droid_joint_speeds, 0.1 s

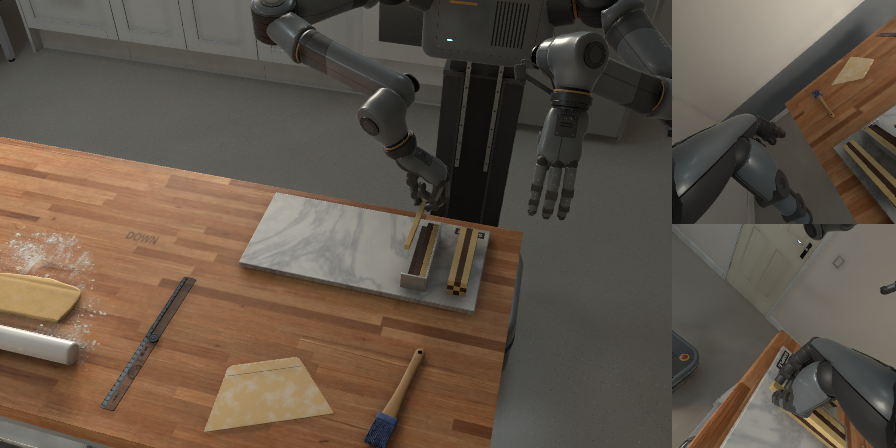R joints 65 64 -69 118 96 -52 -30, 497 -57 998, 6 -5 -100, -2 100 -5, 7, tips 18 36 124, 25 59 125, 6 58 124, -13 41 59. L joints 52 49 -31 115 47 -98 53, 605 155 1171, 0 0 -100, -100 0 0, 96, tips 17 13 122, 29 -106 123, 6 -107 125, -18 -107 121. Torso joints 718. Base. Camera 1592 79 1979, -69 -20 -69, -27 96 -2

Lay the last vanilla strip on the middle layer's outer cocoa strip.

[-0.02, -0.17, 0.02, -0.25, 0.24, -0.16, -0.33, 1.00, 0.000, 0.000, 0.000, 0.000, 0.000, 0.000, 0.000, 0.000, 0.000, 0.000, 0.000, 0.000, 0.00, 0.00, 0.00, 0.01, 0.00, 0.00, 0.00, 0.00, 0.000, 0.000, 0.000, 0.000, 0.000, 0.000, 0.000, 0.000, 0.000, 0.000, 0.000, 0.000, 0.000, 0.000, 0.000, 0.00]
